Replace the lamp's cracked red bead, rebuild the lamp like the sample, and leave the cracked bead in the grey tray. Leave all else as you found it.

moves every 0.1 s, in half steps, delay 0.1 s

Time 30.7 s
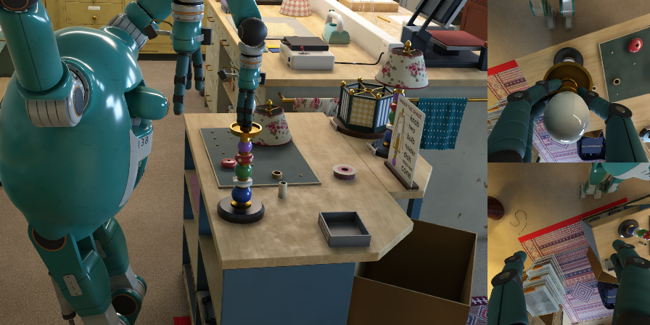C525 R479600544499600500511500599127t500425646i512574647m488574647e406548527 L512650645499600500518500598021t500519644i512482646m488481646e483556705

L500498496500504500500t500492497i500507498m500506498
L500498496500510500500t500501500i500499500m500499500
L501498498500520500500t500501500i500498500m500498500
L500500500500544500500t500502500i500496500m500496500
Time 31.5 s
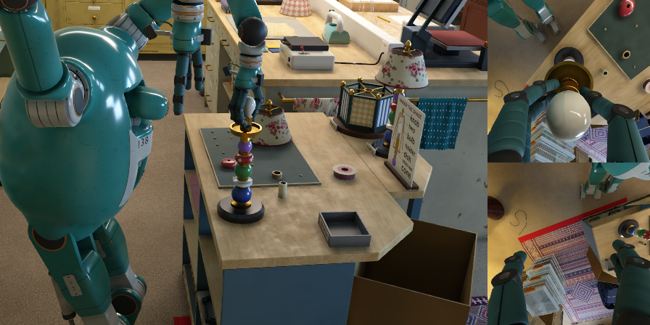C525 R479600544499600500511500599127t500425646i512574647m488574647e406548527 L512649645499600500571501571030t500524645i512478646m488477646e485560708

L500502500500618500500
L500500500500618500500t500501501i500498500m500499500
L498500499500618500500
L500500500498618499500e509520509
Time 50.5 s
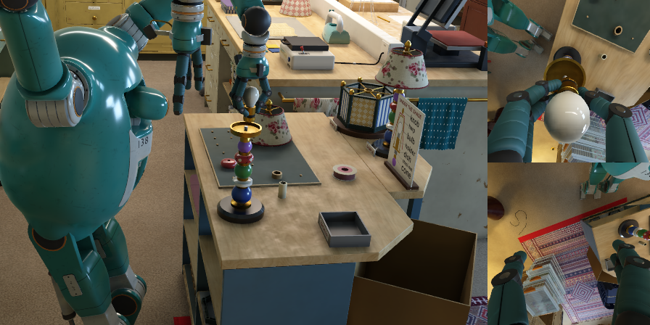C525 R478599544500600500511500599127t500425646i512574647m488574647e406548527 L516641646500600500588500548022t500520645i512481646m488481646e486563711

L602528517
L606544519e538544471
L595568518e539550470
L579588515
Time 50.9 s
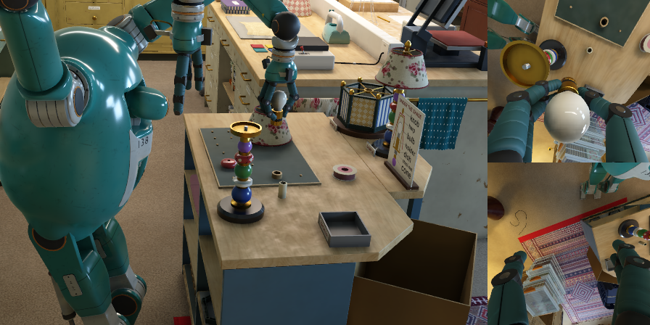C525 R479600544499600500511500599127t500425646i512574647m488574647e406548527 L535647649499600500588501548022t500520645i512481646m488481646e492570708

L560608513
L545614508501500498500
L531620504
L522622504
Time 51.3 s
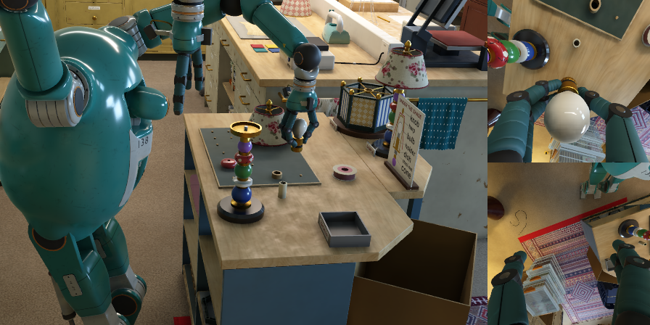C525 R479600544500600500511500599127t500425646i512574647m488574647e406548527 L549669652499600500588501548022t500520645i512481646m488481646e501584702

L518622504
L516620503
L514606502
L510590502
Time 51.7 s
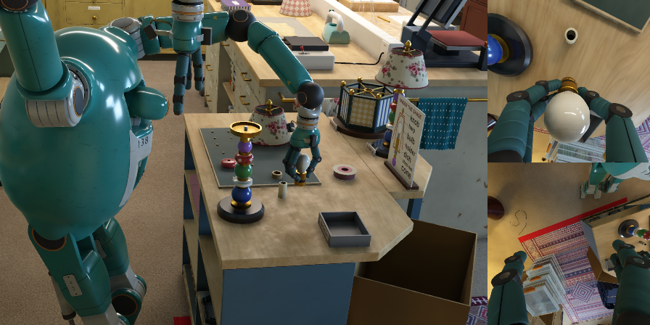C525 R479600544500600500511500599127t500425646i512574647m488574647e406548527 L554695652499600500588501548022t500520645i512481646m488481646e506601697

L506566501
L500546500
L500522500
L500506500
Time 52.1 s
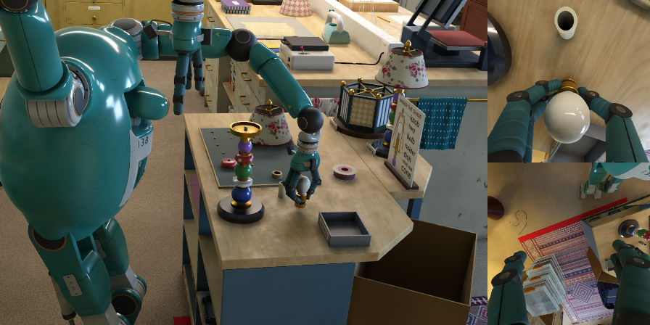C525 R479599544500600500511500599127t500425646i512574647m488574647e406548527 L555711652499600500588501548022t500520645i512481646m488481646e507613694

hold
L498500499
hold
L500502500
L502506501
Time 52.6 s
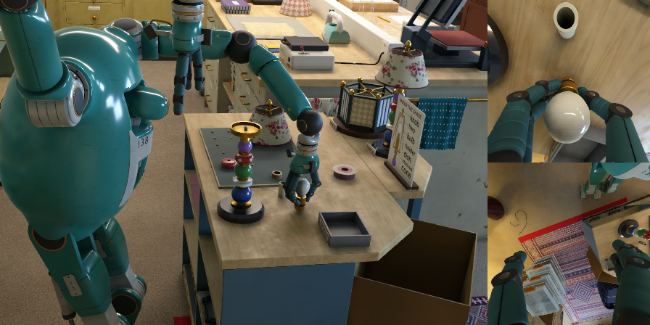C525 R479600544499600500511500599127t500425646i512574647m488574647e406548527 L555712652500600500588500548022t500520645i512481646m488481646e507614694

L500508500
L500508500
L500506500
L500500500
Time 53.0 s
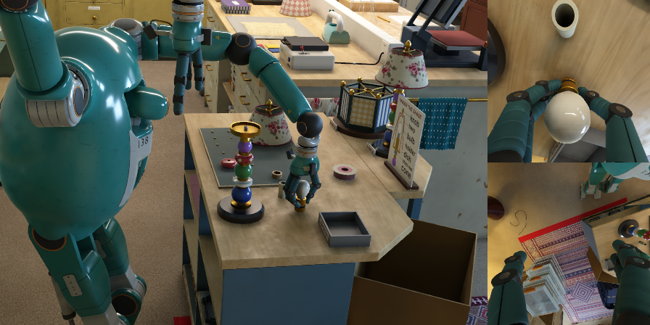C525 R478599544500600500511500599127t500425646i512574647m488574647e406548527 L555713652500600500588500548022t500520645i512481646m488482646e507615693

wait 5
Lt500484494i500510497m500513496
Lt500493498i500505499m500506499
Lt500501500i500499500m500499500
Lt500502500i500498500m500498500
Lt500502500i500497500m500497500
Lt500503500i500496500m500496500
Lt500510500i500490500m500490500
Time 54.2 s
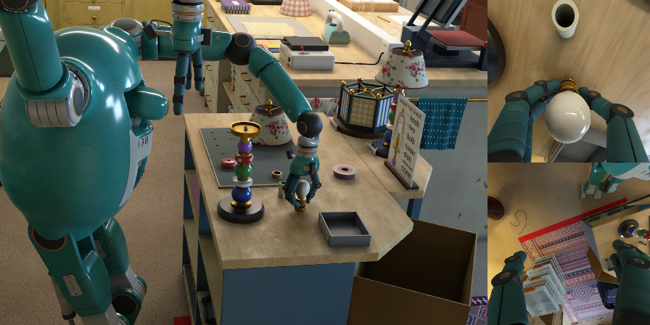C525 R479600544499600500511500599127t500425646i512574647m488574647e406548527 L555713652499600500588501548027t500523645i512479646m488479647e507615693

Lt500510500i500490500m500489500
Lt500508500i500492500
hold
hold
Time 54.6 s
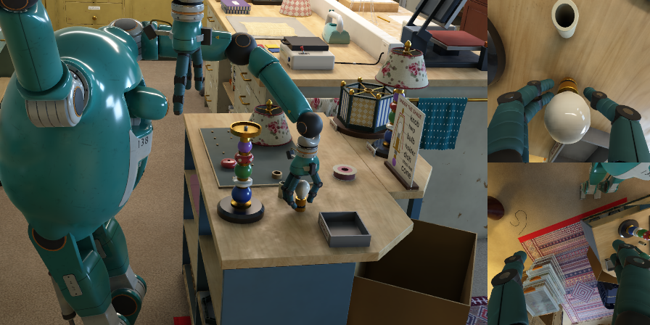C525 R478600544500600500511500599127t500425646i512574647m488574647e406548527 L555713652500600500588500548047t500532645i512469646m488469647e507615693

L500490500t500509500i500491500m500491500
L500476500t500517500i500483500m500483500
L500456500t500521500i500478500m500479500
L500438500
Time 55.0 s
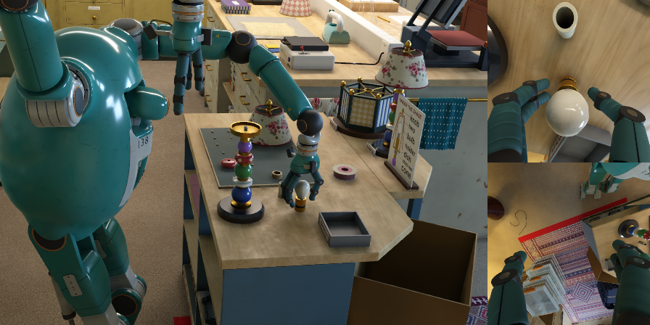C525 R479600544499600500511500599127t500425646i512574647m488574647e406548527 L555711652500600500588500548064t500541646i512461647m488460647e507613694

L500426500
L498424499
L496418498
L490406498
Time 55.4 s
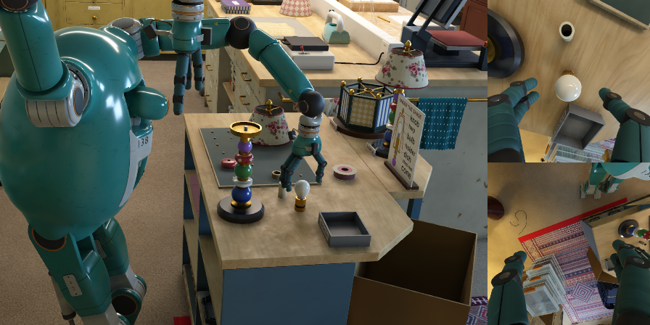C525 R478600544499600500511500599127t500425646i512574647m488574647e406548527 L555696652500600500588500548094t500556646i512445646m488445647e506603697

L482394496
L474386494500500500500
L466384493
L455386492
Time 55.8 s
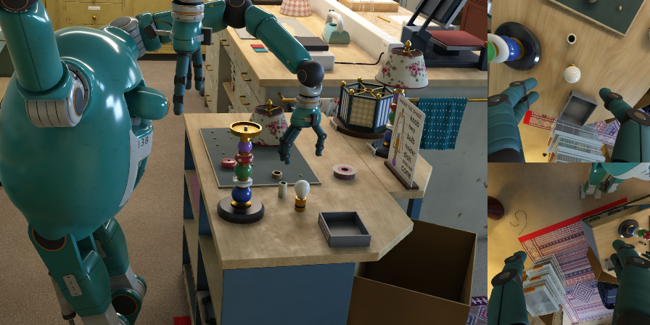C525 R479600544499600500511500599127t500425646i512574647m488574647e406548527 L552673652500600500588500548094t500556646i512445646m488445647e502588702

L439398489e463426522
L421412485
L404436483
L390462479
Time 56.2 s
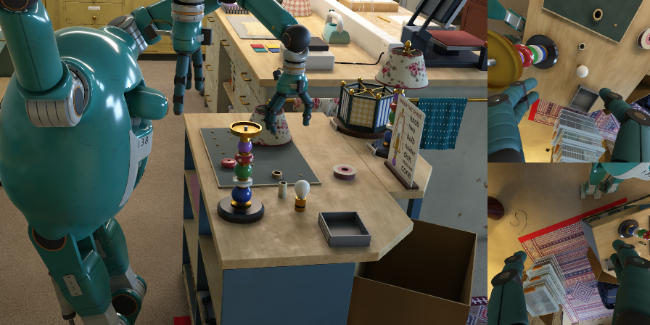C525 R479600544499600500511500599127t500425646i512574647m488574647e406548527 L536649649501600500588499548095t500556646i512445646m488445647e492570709

L394482481
L408490483
L435502487
L464516492
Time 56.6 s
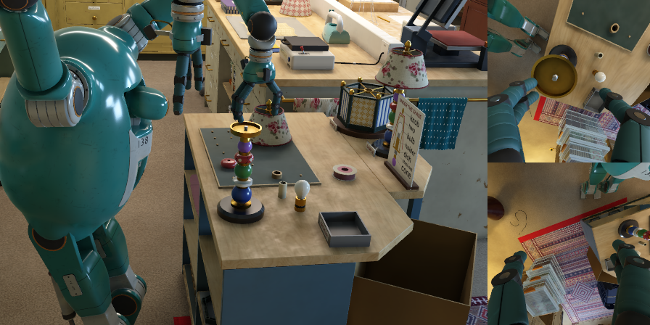C525 R478600544499600500511500599127t500425646i512574647m488574647e406548527 L516645646501600500588499548095t500556646i512445646m488445647e487564711

L486516498
Le500498496
hold
L501500498
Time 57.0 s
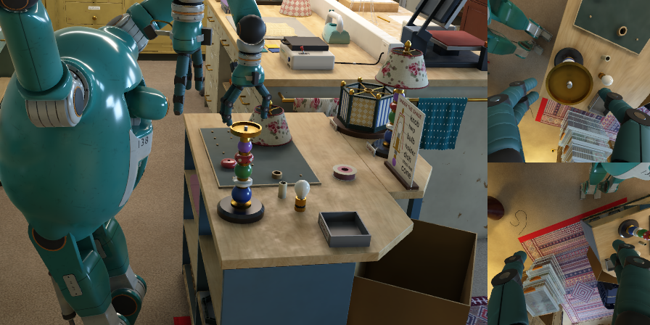C525 R479600544499600500511500599127t500425646i512574647m488574647e406548527 L511648645500600501588500548095t500556646i512445646m488445647e487563711

hold
hold
L502516501
L502530501498500499500
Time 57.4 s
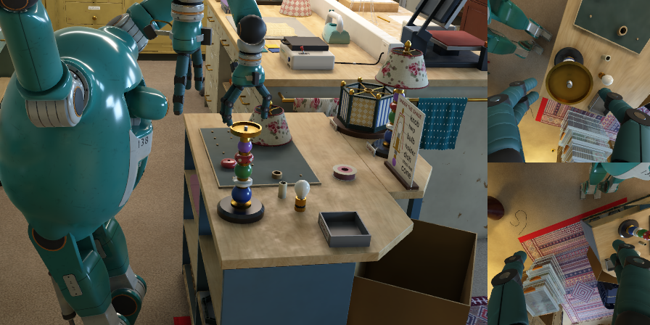C525 R479600544500600500511500599127t500425646i512574647m488574647e406548527 L511648645500600500588500548095t500556646i512445646m488445647e487563711

L500536500
L500532500t500494500i500505500m500504500
L500520500t500493500
L500508500i500506500m500504500
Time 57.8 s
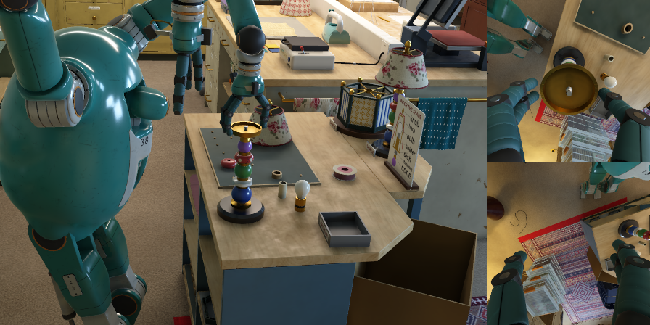C525 R479600544499600500511500599127t500425646i512574647m488574647e406548527 L511655645500600500588500548090t500553646i512447646m488447647e489566710

Lt500498500i500506500m500505500
L499500502t500502500i500506500m500505500
Lt500504500i500506500m500505500
Lt500504500i500501500m500505500
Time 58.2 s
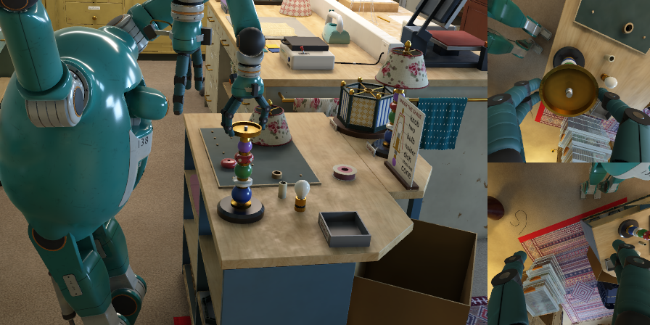C525 R478600544500600500511500599127t500425646i512574647m488574647e406548527 L511656645500600500588500548082t500551646i512453646m488452647e490566710

Lm500505500
Li500499500m500500499
Lt500492500i500505500m500503500
Lt500486500i500509500m500507500
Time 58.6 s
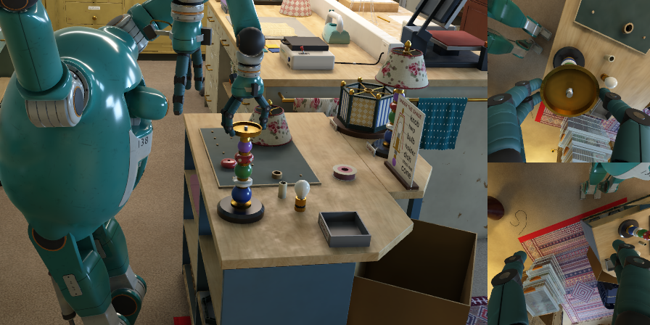C525 R478600544500600500511500599127t500425646i512574647m488574647e406548527 L511656645500600500588500548084t500554646i512453646m488454646e489566710

Lt500483500i500512500m500511500
hold
Lt500485499i500513499m500512499
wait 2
Lt500486499
L500498500
L500490500
